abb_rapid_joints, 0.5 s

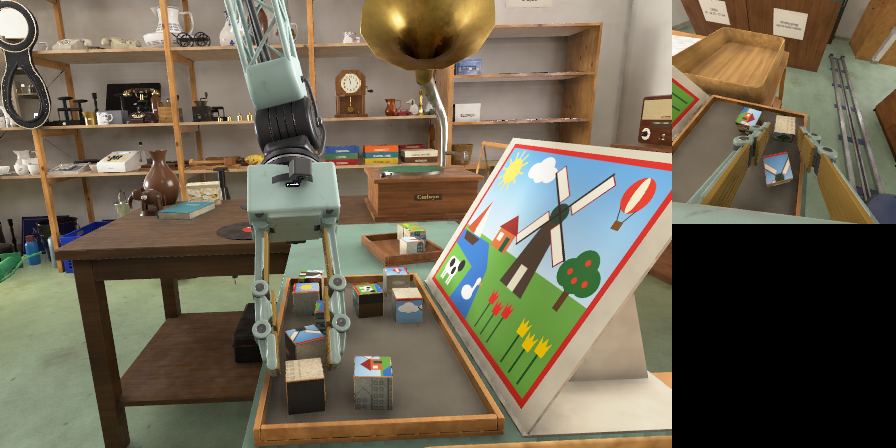R joints -5 52 116 -78 46 164, 729 -176 54, 6 -71 -71, -100 -9 0, 54. Torso joints 152. Camera 760 -625 307, 2 97 -24, 100 -3 -3
MoveAbsJ [-5.3,52.1,116.1,-78.4,46.4,163.7], vmax, fine, tool0;
g_MoveTo 54.0;
Set_torso [152.1];

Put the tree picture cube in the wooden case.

g_MoveTo 14.0;
